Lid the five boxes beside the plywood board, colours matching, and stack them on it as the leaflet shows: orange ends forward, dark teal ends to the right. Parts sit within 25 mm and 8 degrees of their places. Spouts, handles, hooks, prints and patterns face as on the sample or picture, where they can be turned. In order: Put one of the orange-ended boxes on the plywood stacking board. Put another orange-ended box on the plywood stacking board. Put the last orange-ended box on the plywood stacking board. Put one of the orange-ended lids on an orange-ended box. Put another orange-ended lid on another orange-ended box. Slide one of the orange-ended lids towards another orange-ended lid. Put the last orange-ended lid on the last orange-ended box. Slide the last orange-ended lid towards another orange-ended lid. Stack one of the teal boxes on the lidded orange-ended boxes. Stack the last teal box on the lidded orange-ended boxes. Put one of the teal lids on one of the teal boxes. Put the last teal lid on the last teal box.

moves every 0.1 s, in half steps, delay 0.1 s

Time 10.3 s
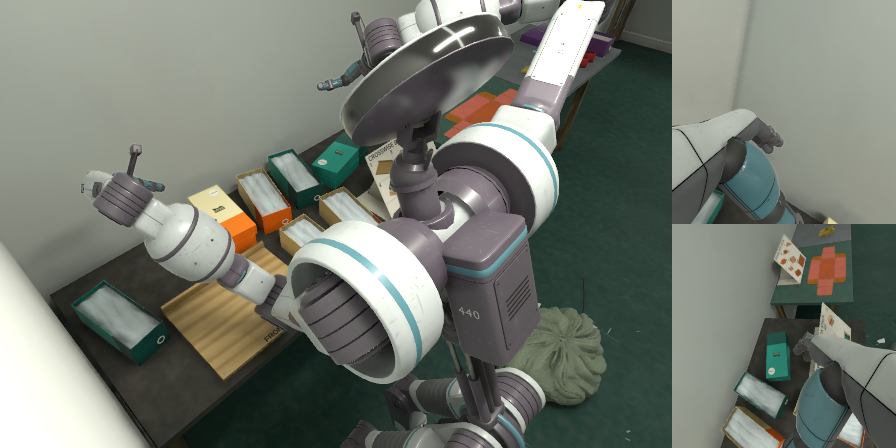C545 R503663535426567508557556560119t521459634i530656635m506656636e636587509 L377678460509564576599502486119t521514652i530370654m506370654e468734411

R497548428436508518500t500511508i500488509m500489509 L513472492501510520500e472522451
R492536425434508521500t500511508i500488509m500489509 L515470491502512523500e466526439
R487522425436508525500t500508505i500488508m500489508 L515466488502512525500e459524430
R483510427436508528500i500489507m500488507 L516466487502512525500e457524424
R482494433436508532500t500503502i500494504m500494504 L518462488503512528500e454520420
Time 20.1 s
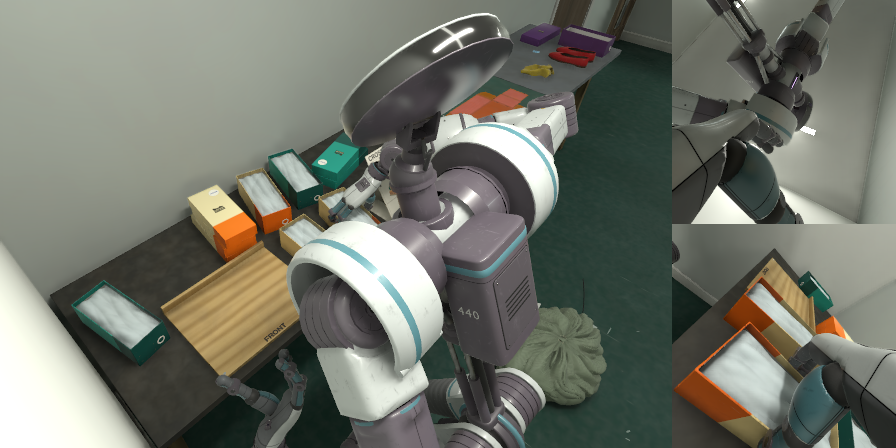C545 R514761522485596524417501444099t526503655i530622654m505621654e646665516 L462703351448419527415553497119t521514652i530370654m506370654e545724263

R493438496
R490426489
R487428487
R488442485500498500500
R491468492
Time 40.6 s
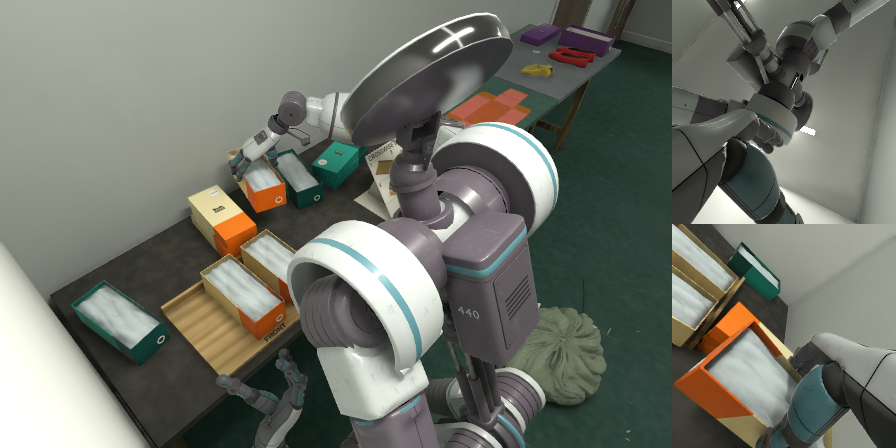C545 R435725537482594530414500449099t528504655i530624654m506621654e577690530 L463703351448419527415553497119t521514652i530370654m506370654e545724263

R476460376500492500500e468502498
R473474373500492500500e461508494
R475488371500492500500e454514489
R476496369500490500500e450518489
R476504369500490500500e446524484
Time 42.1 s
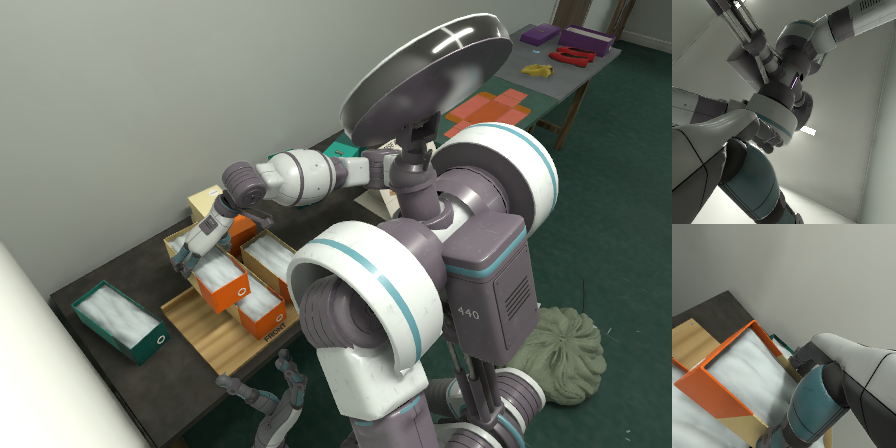C545 R415728437476593527428502430099t528504655i530624654m506621654e530707509 L462703351448419527415553497119t521514652i530370654m506370654e545724263

R479558390499492502500e452538442
R485582416499494502500
R491594444
R498586475499498502500
R500568493
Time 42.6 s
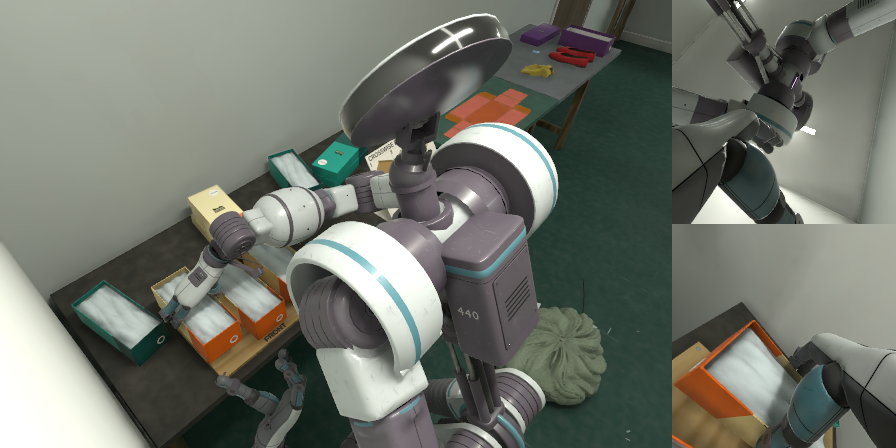C545 R411748417475593526431502427099t528504655i530624654m506621654e525718497 L462703351448419527415553497119t521514652i530370654m506370654e545724263

R501548503
R502534501
R502522501
R502514501
R502506501
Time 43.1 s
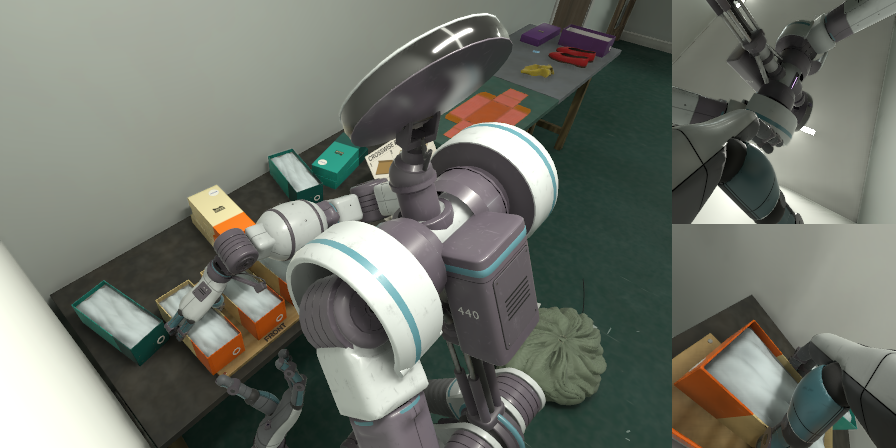C545 R411757417474593526431501427099t528504655i530624654m506621654e528722495 L462703351448419527415553497119t521514652i530370654m506370654e545724263

hold
hold
R499504502502500501500t500510501i500496501m500495500
R501502503t501500500i500499500m500499500
R501500503500500500500t500499500i500501500m500501500
hold
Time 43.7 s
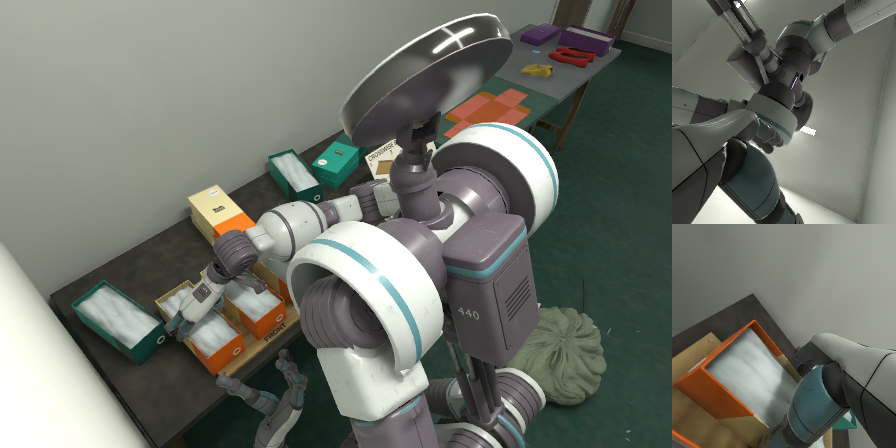C545 R411757417475593527431502427102t527502655i530625654m506623654e528722495 L463703351448419527415553497119t521514652i530370654m506370654e545724263

R499498502t500500501i500501500m500501500
R500492500t500500501m500501500
R498476499t500496500i500502500m500505500
R499458502t497488497i500506499m500509500
R497434522t495481494i500509497m500511498e488466526
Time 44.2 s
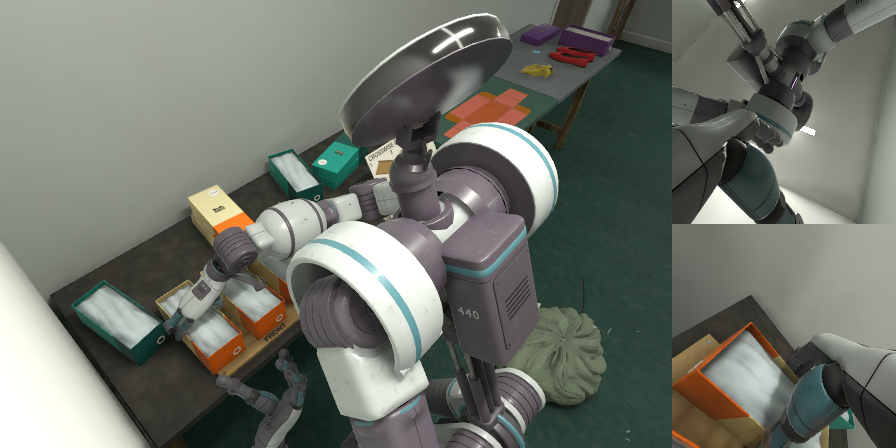C545 R411752418474593526431502427112t527496655i530630653m506628654e526720496 L462703351448419527415553497119t521514652i530370654m506370654e545724263

R499422549497502501500t495482493i500507496m500509496e499456542
R497430584492502502500i500505497m500505497
R498450609486502503500
R498468623482502505500t499500499
R501482627481502507500i500506497
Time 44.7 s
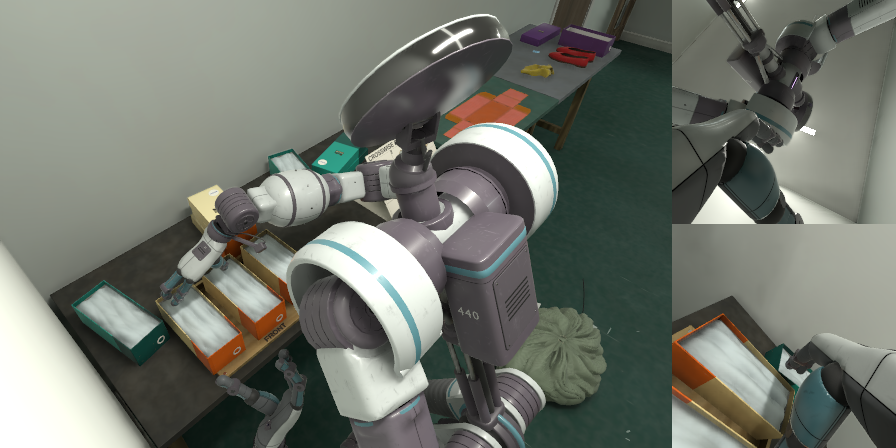C545 R410737439472594519431494428119t522479648i530633652m506637651e535711509 L463703351449419527415553497119t521514652i530370654m506370654e545724263

R499492629486502507500i500506497
R498496628491504506500
R497500625498506503500t500499500
R497502625504506498500
R497502622510506495500
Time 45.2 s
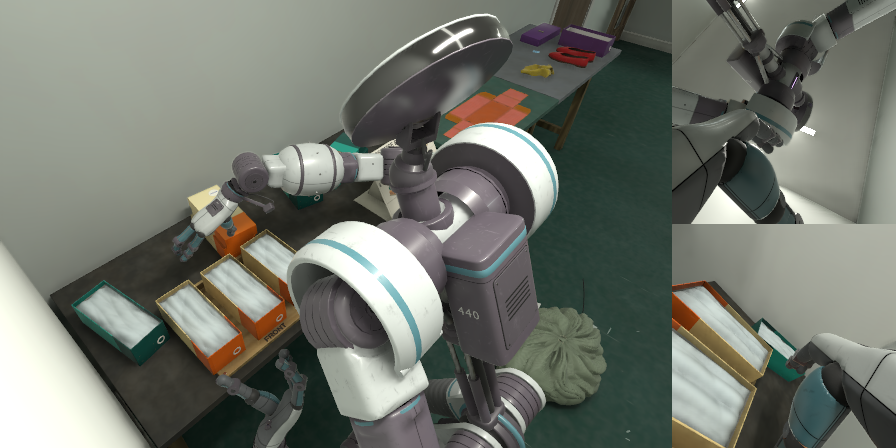C545 R410736472470594514429487431119t521480648i530634652m506637651e549705518 L463703351449419527415553497119t521514652i530370654m506370654e545724263

R495502621512508493500
R495508621513508492500
R496512619513508492500e502466518
R498520613510508495500e503474514
R498528602507506497500
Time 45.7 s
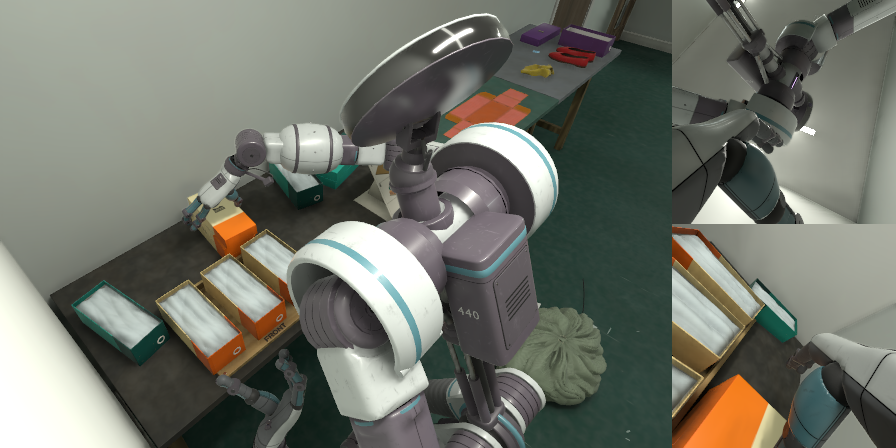C545 R409738503477594525424498435119t521479648i530634652m506637651e551697523 L462703351448419527415553497119t521514652i530370654m506370654e545724263

R498538573504504498500
R499536542
R499524516
hold
hold
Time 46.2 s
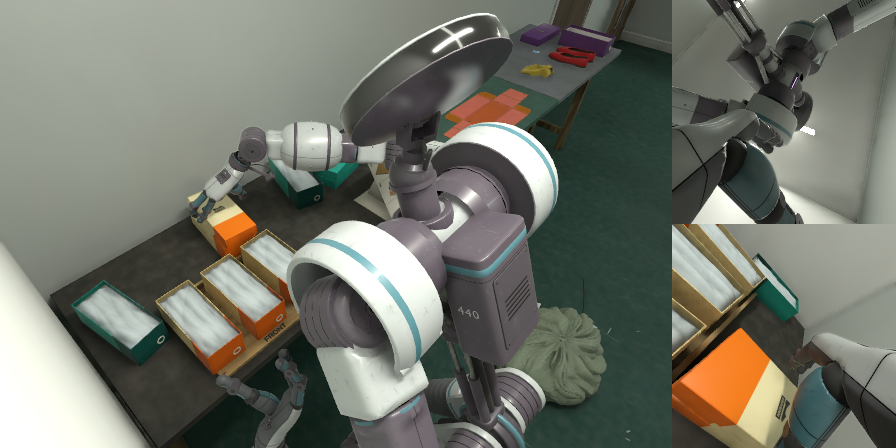C545 R409745514478594527423500437119t521479648i530634652m506637651e551698523 L462703351448419527415553497119t521514652i530370654m506370654e545724263

hold
R503512502
R505524503
R504532501499500497500
R503528499
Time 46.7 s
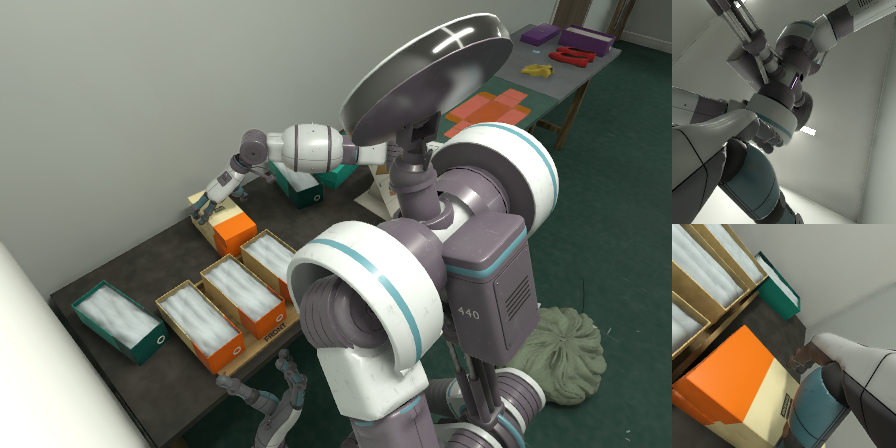C545 R410749514479594527423500437119t521479648i530634652m506637651e552700522 L463703351448419527415553497119t521514652i530370654m506370654e545724263

R500520500
R500510500
R500504500i500506496
Ri500506497
Ri500505497
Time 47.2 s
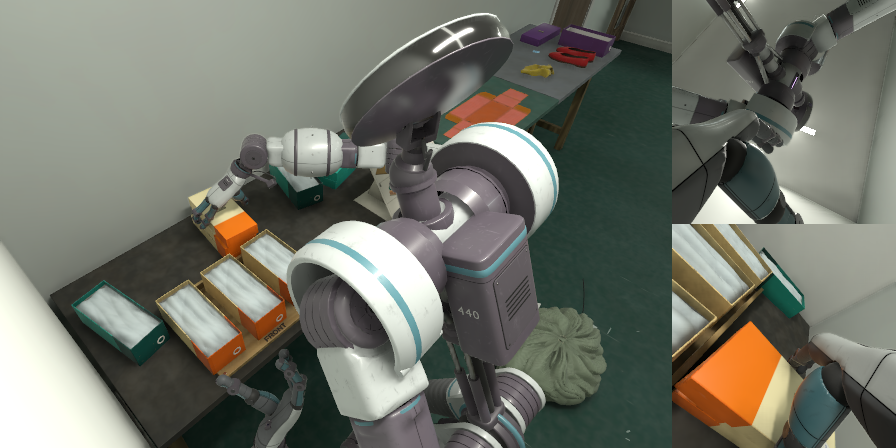C545 R410752514479594527423501437119t521480648i530635651m506637651e552701521 L462703351448419527415553497119t521514652i530370654m506370654e545724263

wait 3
Rt502512504i501502499m500492502
Rt502514505
Rt502514505m500492502
Rt502514504m500493502
Rm500493502
Rt502513502m500495501
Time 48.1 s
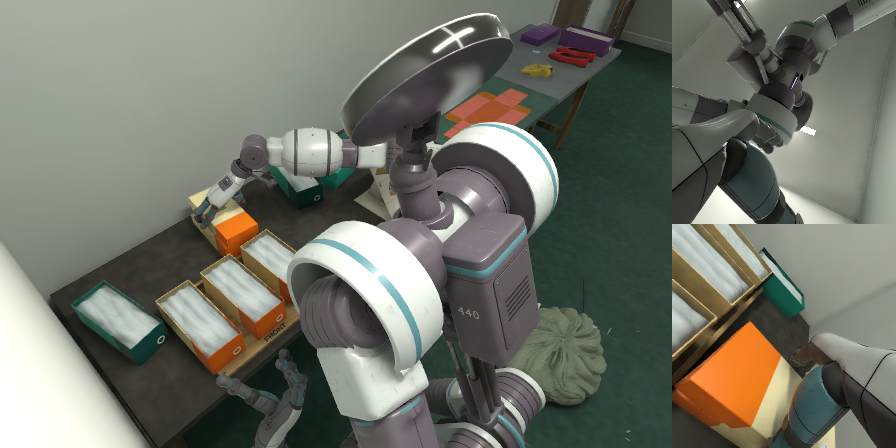C545 R410752514479594527423501437114t523495654i530633652m506626654e552701522 L463703351448419527415553497119t521514652i530370654m506370654e545724263

Rt502517502
Rm500496500
Ri500501500m500493501
Rt501512502m500491501
Ri500499501
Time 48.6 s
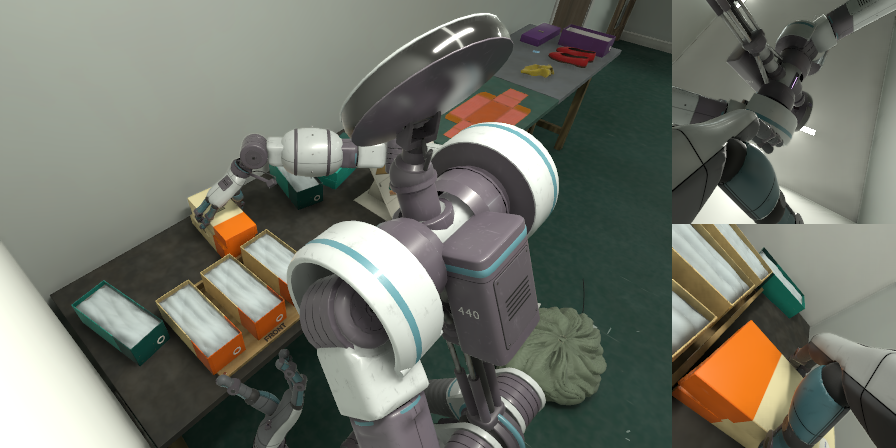C545 R410752514479594527423501437110t525501655i530636651m506626654e552701522 L463703351448419527415553497119t521514652i530370654m506370654e545724263

hold
Ri500491504
Ri500499501
Ri500501500
hold
hold
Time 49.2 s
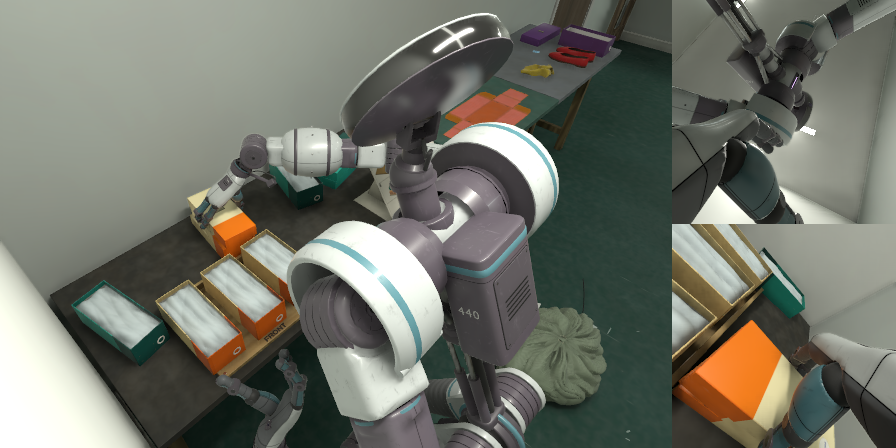C545 R410752514479594527423501436110t525501655i530636651m505626654e552701522 L463703351448419527415553497119t521514652i530370654m506370654e545724263

Ri500498501
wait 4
R501480496
R504460491
R507446478502500501500
R511454469
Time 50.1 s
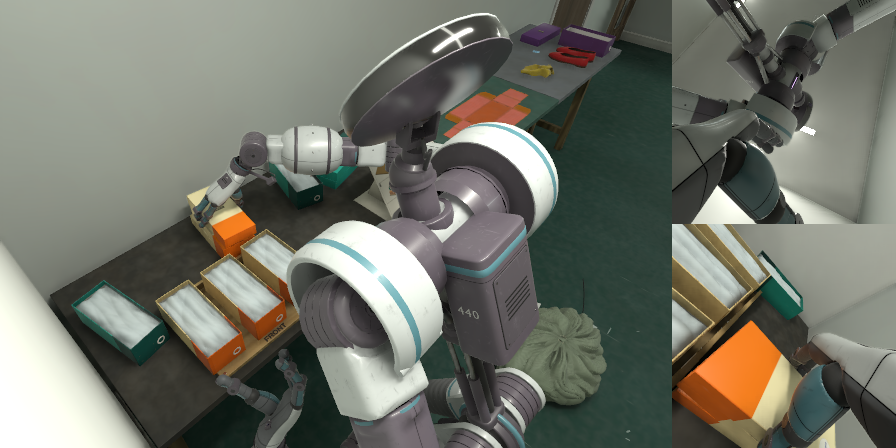C545 R410746513479594527423501437110t526501655i530636651m505626654e552699523 L462703351448419527415553497119t521514652i530370654m506370654e545724263

R509472475
R504490491
Re499492504
hold
hold
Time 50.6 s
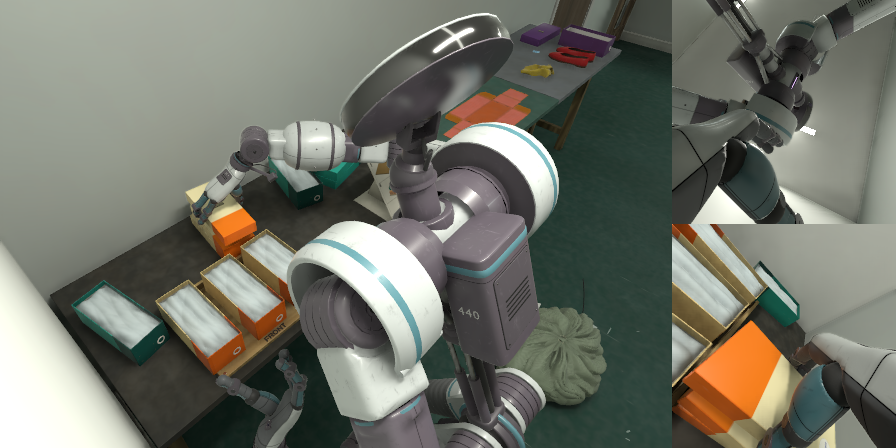C545 R412742509479594527423501437110t526501655i530636651m505626654e553697524 L462703351448419527415553497119t521514652i530370654m506370654e545724263

R509492479501498498500
R515484455503496499500
R525482425504496498500
R535486403504496498500
R540490388505494496500
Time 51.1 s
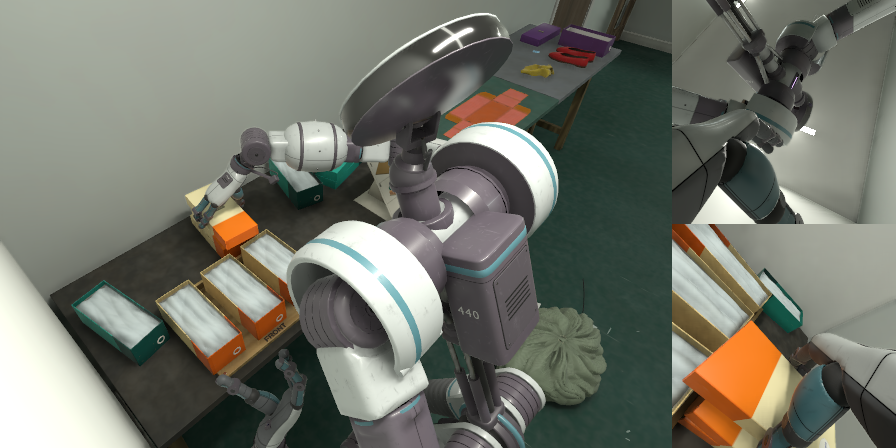C545 R415739498479594529424503435110t526501655i530636651m505626654e555698524 L463703351449419527415553497119t521514652i530370654m506370654e545724263

R542494382505494496500
R543496380503494495500
R543498380503494495500e486514488
R542498382505492496500
R542498382504492498500
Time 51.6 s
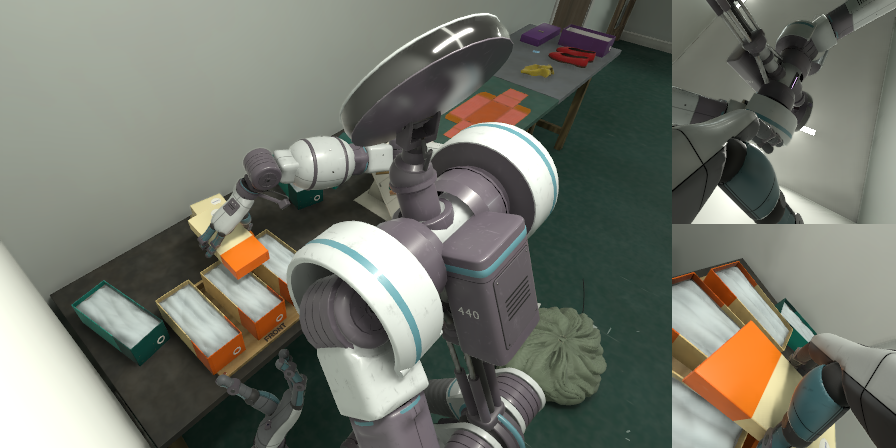C545 R427737468481593532428509431110t526501655i530636651m505626654e552702521 L462703351449419527415553497119t521514652i530370654m506370654e545724263

R541502386502494497500
R536504397502496497500
R528510418502496497500
R520512444502496497500
R511510472
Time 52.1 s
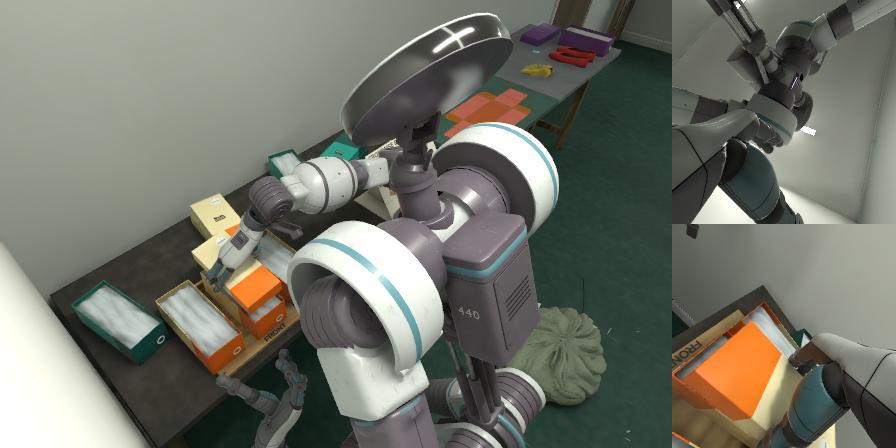C545 R436738442481592534431512428110t526501655i530636651m505626654e546708515 L462703351448419527415553497119t521514652i530370654m506370654e545724263

hold
R500500500500500500500
hold
hold
R500512500
R500524500
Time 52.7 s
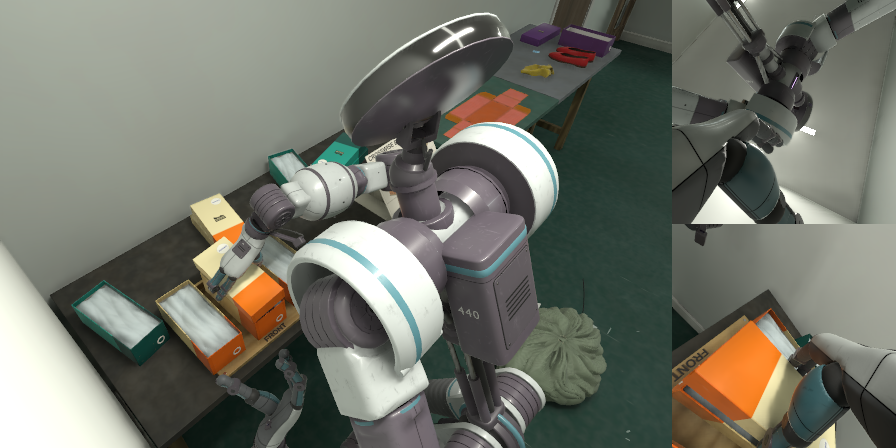C545 R437739440481592535432513428110t526501655i530636651m505626654e546709514 L462703351448419527415553497119t521514652i530370654m506370654e545724263

R500528500
R497522501
R495514504
R496506507
R495502508498498499500
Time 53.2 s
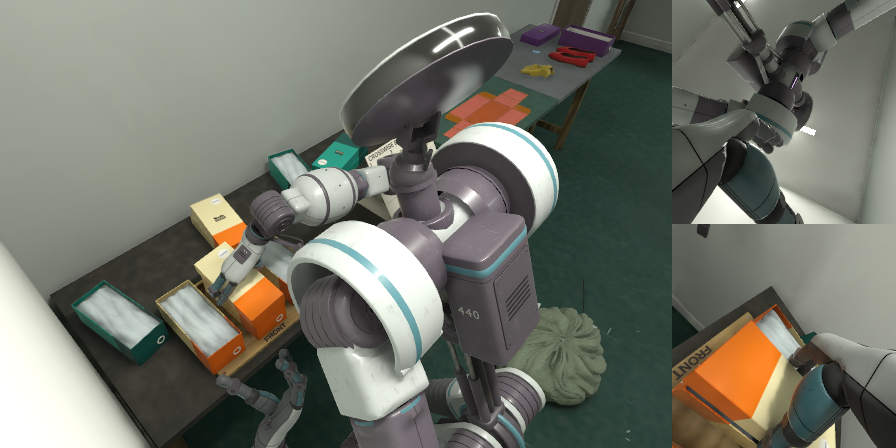C545 R436745440481592535432513428110t526501655i530636651m505626654e547711514 L462703351448419527415553497119t521514652i530370654m506370654e545724263

R495504508497498498500
R495508508495500497500
R496510509493502493500e501492506
R502508511493500496500e506492509
R507504512496500499500
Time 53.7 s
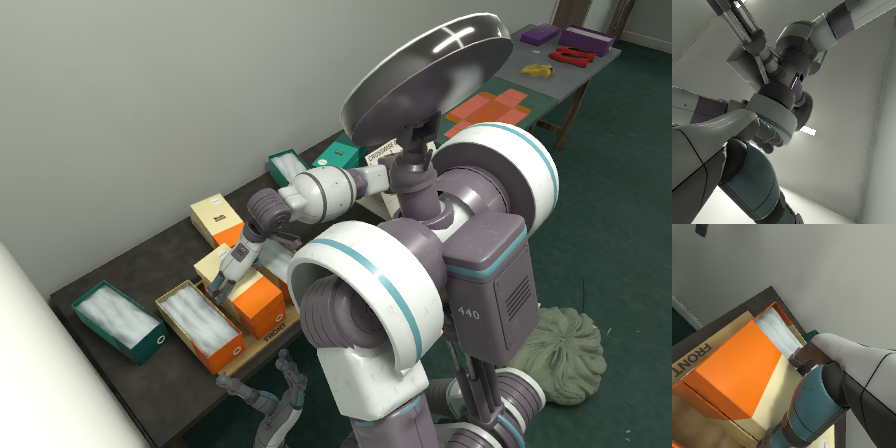C545 R435747442485594531433513427110t526501655i530636651m505626654e548709515 L463703351448419527415553497119t521514652i530370654m506370654e545724263

R509506508494500506500
R507506507491500511500
R506512506488500511500
R506514506489500510500
R503518502
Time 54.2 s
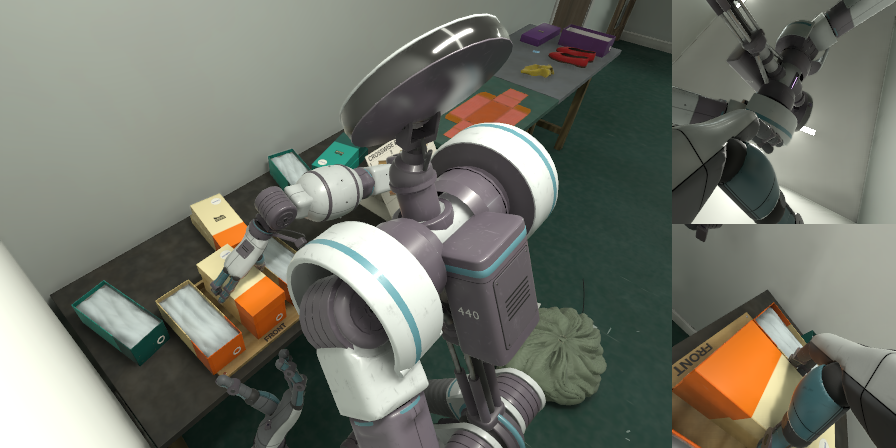C545 R436749444478595524432503427110t526501655i530636651m505626654e557712516 L463703351449419527415553497119t521514652i530370654m506370654e545724263

R502524501
R500526500
R500524500
R500520500
R500514500
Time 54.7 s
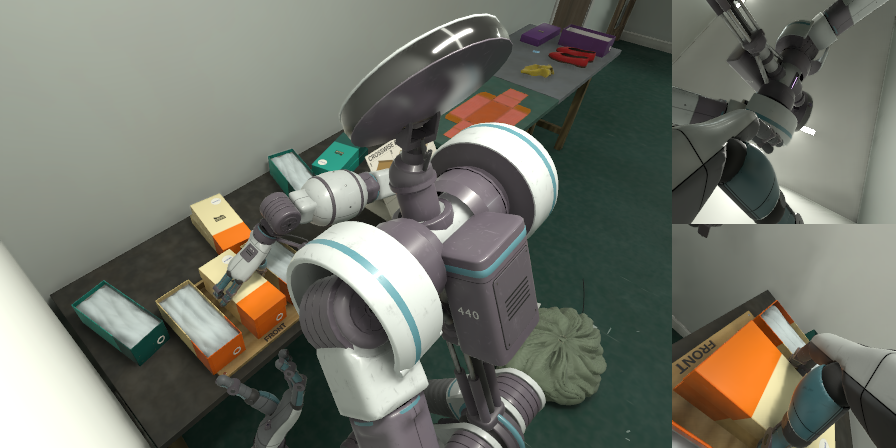C545 R437755444477595522432501426110t526501655i530636651m505626654e559715514 L462703351448419527415553497119t521514652i530370654m506370654e545724263

hold
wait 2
R500502500t499508501m500493501
R500504500t500503500i500499500m500498500
R500502500t500499500i500501500m500501500
hold
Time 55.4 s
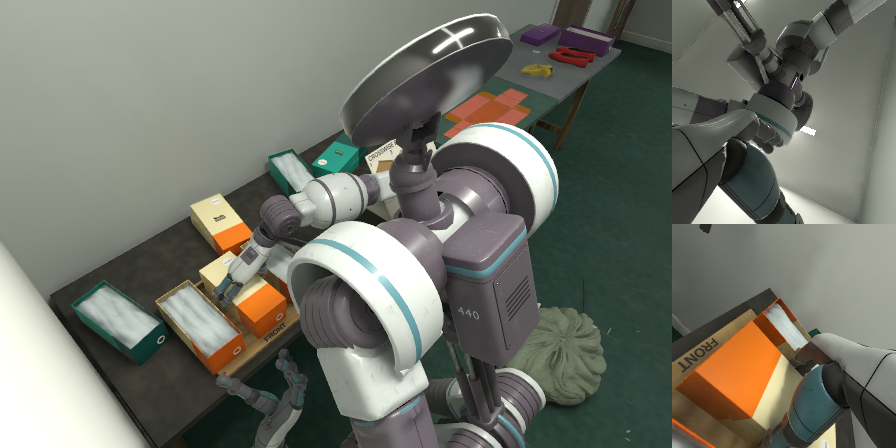C545 R437756444477595522432501426112t526499655i530636651m505627654e559715514 L463703351448419527415553497119t521514652i530370654m506370654e545724263

R500498500t500500501i500502499m500501500
R500492500i500502499m500501500
R497474498t501498500i500504498m500503500
R493454503t499490497i500505497m500506498
R482440531499502502500t497481492i500505496m501509495
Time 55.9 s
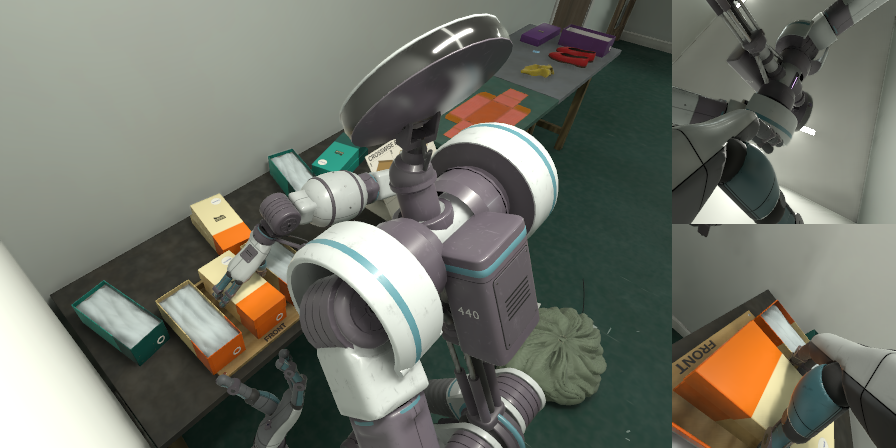C545 R436751444477595522432501426119t526495655i530640649m505631654e558713515 L463703351448419527415553497119t521514652i530370654m506370654e545724263

R472438565496504502500t496484493i500501498m501506496
R461454596494508506500t497491496i500498500m501503498
R457476613491508506500i500496502
R454494621491508506500t499499499i500496502
R453500620494508506500i500496502e512474518
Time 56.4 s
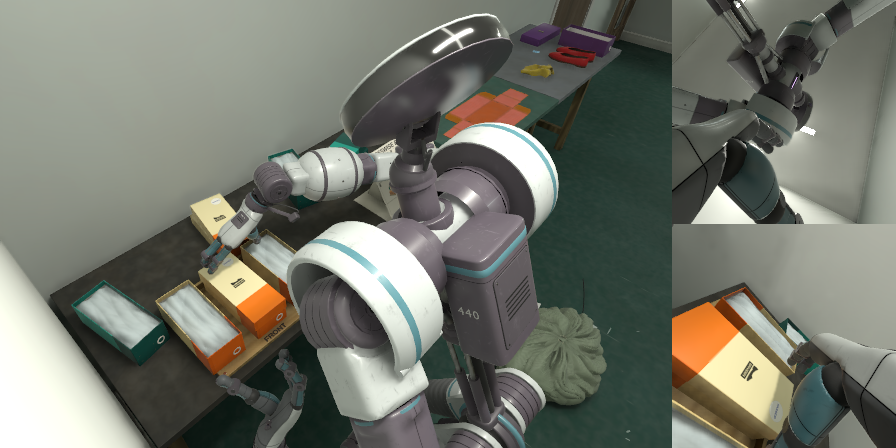C545 R426741468474595518428494430119t522480649i530639648m506637650e560705521 L463703351448419527415553497119t521514652i530370654m506370654e545724263

R452508617499510504500
R451510619504510501500
R452518614508512498500
R453522612510512495500
R455532605510510495500
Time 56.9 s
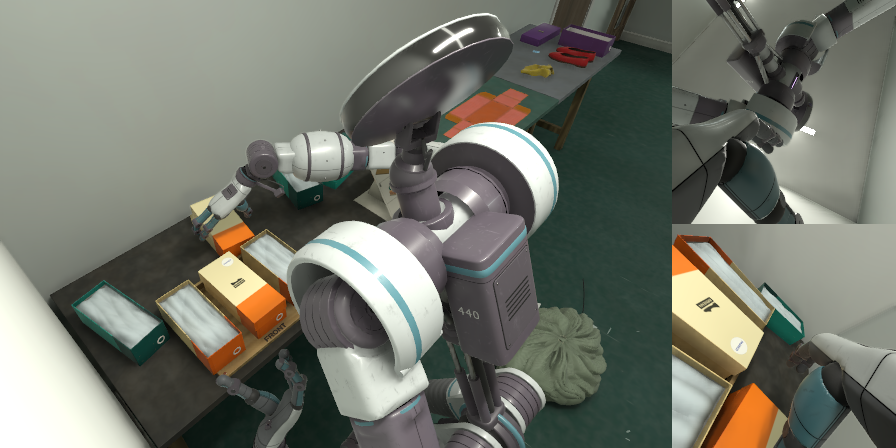C545 R414745498477594523422496437119t522479648i530636650m506637650e556700523 L463703351448419527415553497119t521514652i530370654m506370654e545724263

R461540592509510497500
R474546565e480502494
R486544536e487506494
R493528514502502501500
hold
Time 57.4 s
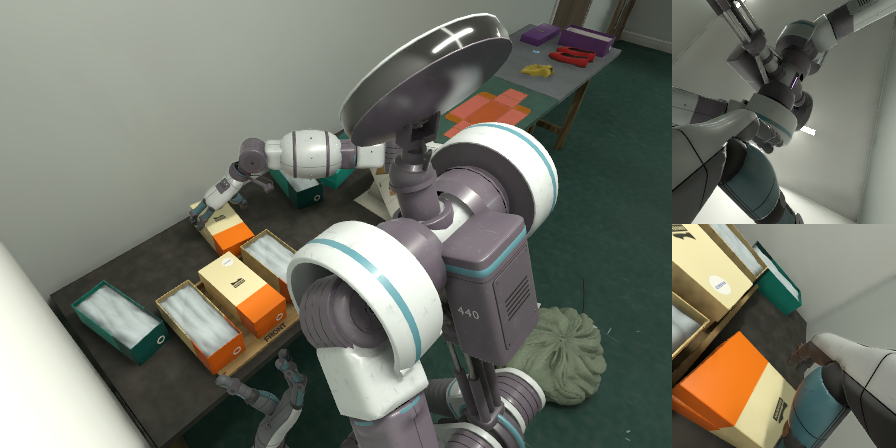C545 R408755513480594527419500441119t522479648i530636650m506637650e551701521 L462703351448419527415553497119t521514652i530370654m506370654e545724263

hold
R501500498
R502504501
R503512502
R505524503
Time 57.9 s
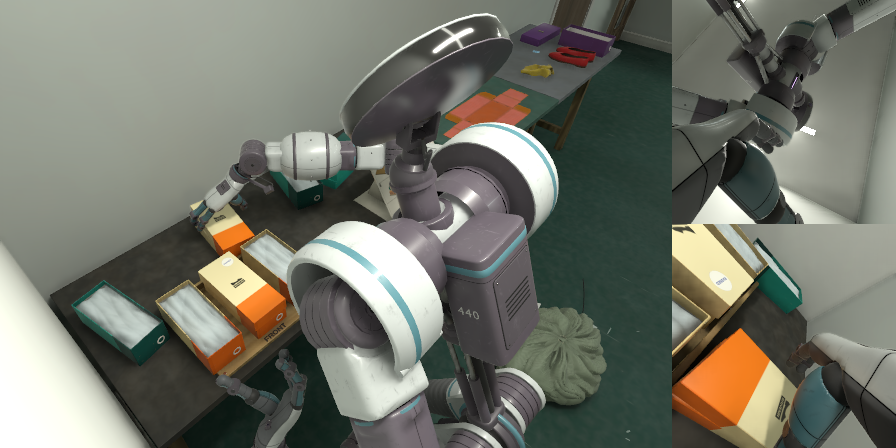C545 R408755513480594528419500441119t522479648i530636650m506637650e551701521 L462703351448419527415553497119t521514652i530370654m506370654e545724263

R506530502
R504528501501500498500
R502520501
R500512500
R500506500
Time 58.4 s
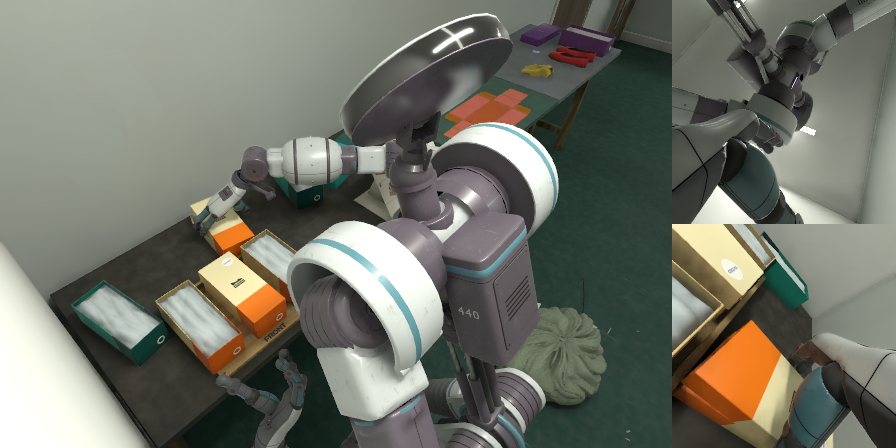C545 R409761514480594528419501441119t522479648i530636650m506637650e552703520 L462703351448419527415553497119t521514652i530370654m506370654e545724263

hold
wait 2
Rt500512504i500491503m500493502
Rt500506503
Rt501510504i500491503m500493502
Rt502514504i500491502m500493502
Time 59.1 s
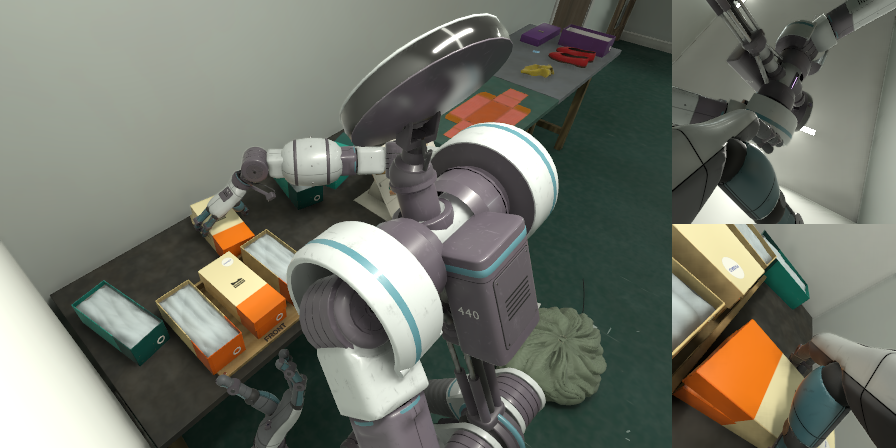C545 R409762514480594528419501441119t522486651i530628652m506631652e552704520 L462703351448419527415553497119t521514652i530370654m506370654e545724263

Rt502513504i500491502m500493502
Rt502512503i500492502m500493502
Rt502516503i500492502
Rt503518502i500491501
Ri499491502m499498500
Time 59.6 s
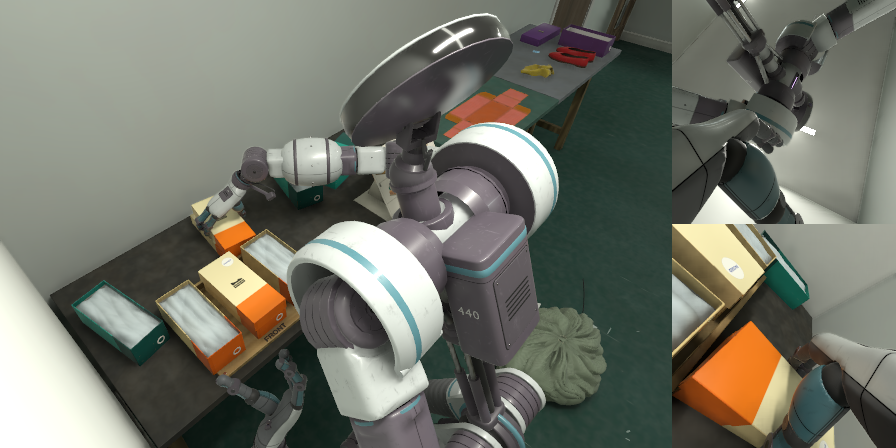C545 R409761514480594529419501441107t523496654i530623654m506624654e552703520 L463703351448419527415553497119t521514652i530370654m506370654e545724263

Ri499490502m499496500
Rt501513502i499492502m499494500
Ri500491502m499492500
R500498500
R500482500
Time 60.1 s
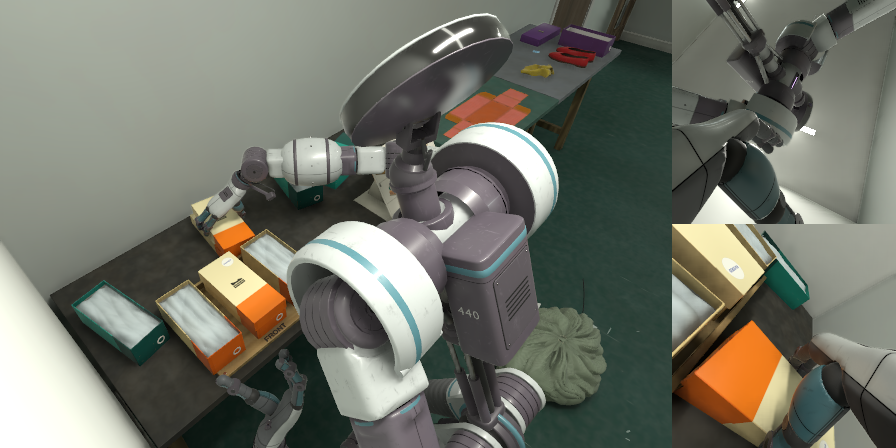C545 R409761514480594528419501441106t525498655i530624653m505623654e551703520 L463703351448419527415553497119t521514652i530370654m506370654e545724263

R499462497
R499440490
R501432484
R501434479502498501500e498472513
R501448477e497476512
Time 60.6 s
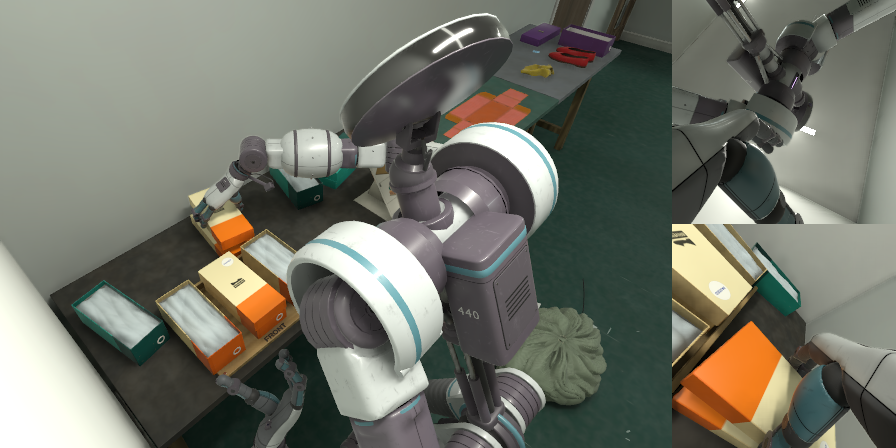C545 R409747511480594529419501441106t525498655i530624653m505623654e552699523 L463703351449419527415553497119t521514652i530370654m506370654e545724263

R501472484
hold
hold
hold
R499488480501498498500
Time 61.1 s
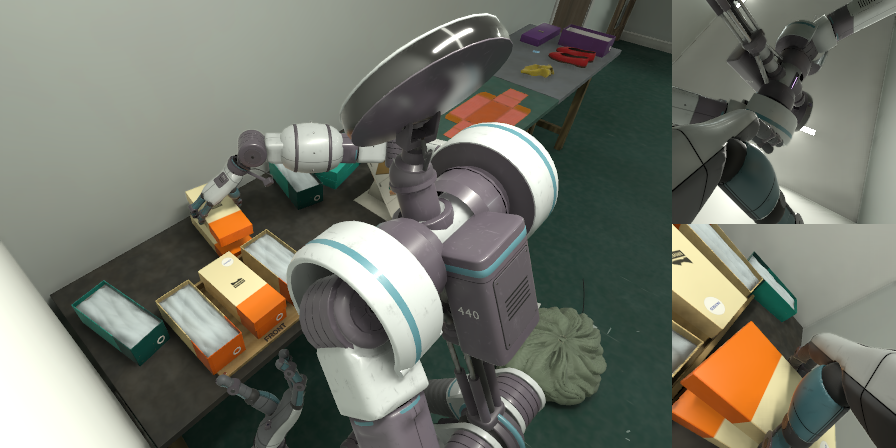C545 R409744509480594529420501441106t525498655i530624653m505623654e551697524 L462703351448419527415553497119t521514652i530370654m506370654e545724263

R500474460
R499470428501496498500
R502480406502496497500
R502486387502494497500
R501490381504494498500
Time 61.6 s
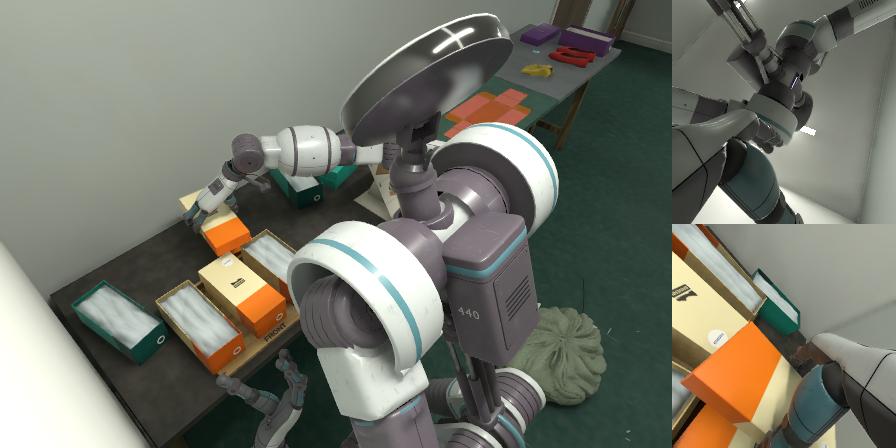C545 R409738490480593530422503438106t525498655i530624653m505623654e547698522 L463703351448419527415553497119t521514652i530370654m506370654e545724263

R502494377504494498500
R503496378505494496500
R503496378503494495500e450510474
R502498377502492497500e448510470
R502498377504492498500
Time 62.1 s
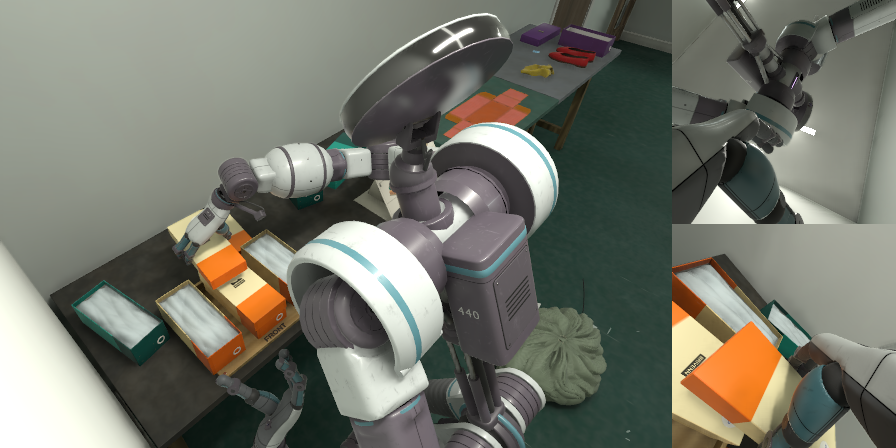C545 R410737458481593532425508434106t525498655i530624653m505623654e535701515 L462703351448419527415553497119t521514652i530370654m506370654e545724263

R503502378504494498500
R503502378502494497500
R502502380502494497500
R502502384504494498500
R502506394503494499500
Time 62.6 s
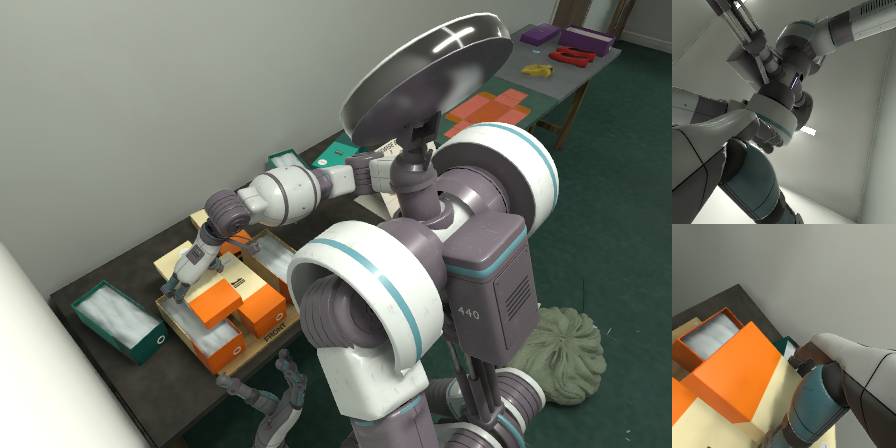C545 R411737427481592535429512430106t525498655i530624653m505623654e519706503 L462703351448419527415553497119t521514652i530370654m506370654e545724263

R500510419503494499500
R501512443e470506473
R501508472
R501504491
hold
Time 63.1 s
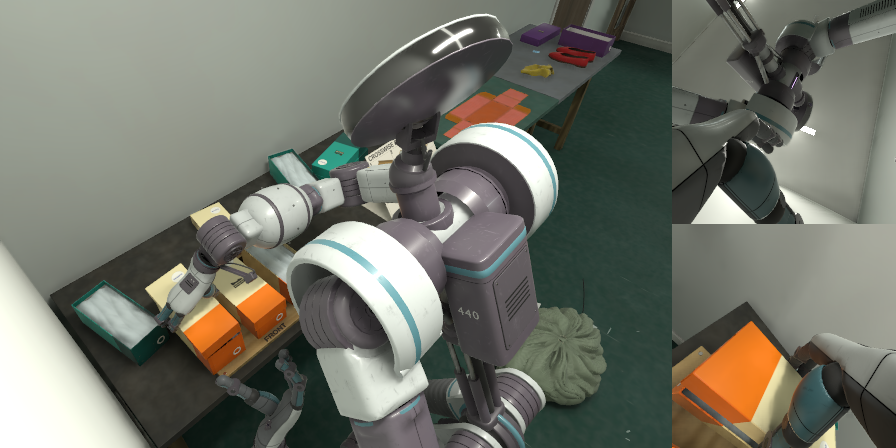C545 R411740414481592536431513429106t525498655i530624653m505623654e513708497 L462703351448419527415553497119t521514652i530370654m506370654e545724263

hold
R499512502
R499524502
R499530502501500498500
R499524502
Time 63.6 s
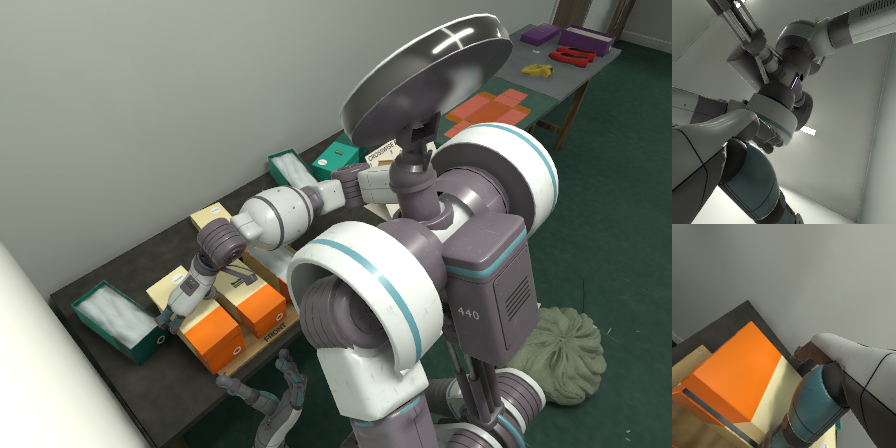C545 R411743414481592535431513429106t525498655i530624653m505623654e514710496 L463703351448419527415553497119t521514652i530370654m506370654e545724263

R498514503
R496506507
R493502510
R493504510497500498500
R495506508494500494500
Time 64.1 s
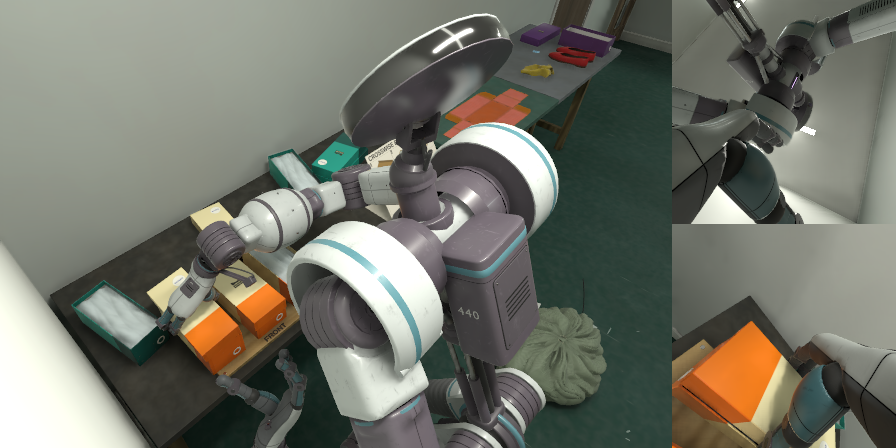C545 R410746416482592535431514429106t526498655i530624653m505623654e514710496 L463703351448419527415553497119t521514652i530370654m506370654e545724263

R497508508493500493500
R503508509
R507506512496500499500
R508504510494500506500
R507506507491500511500
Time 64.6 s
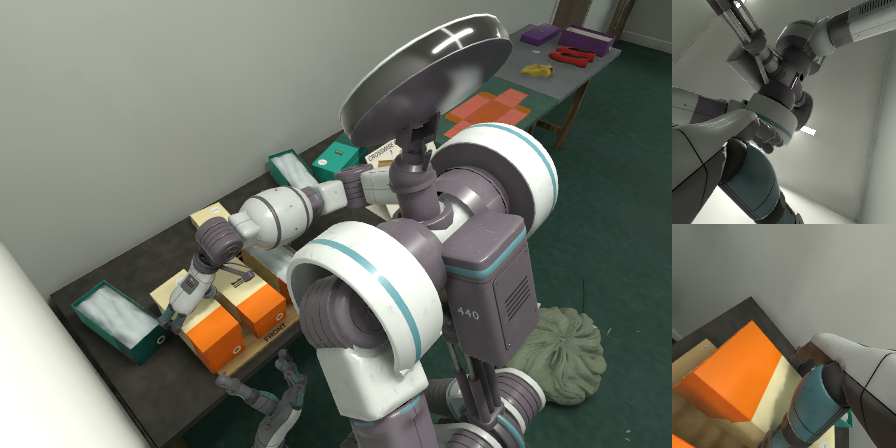C545 R410747418484594530432511428105t526498655i530624653m505623654e517711498 L462703351448419527415553497119t521514652i530370654m506370654e545724263

R508512505490500512500m502499501
R507514504489500510500
R503518502494500506500m503497501
R500524500m502495501
R498526499i500493502m501493501
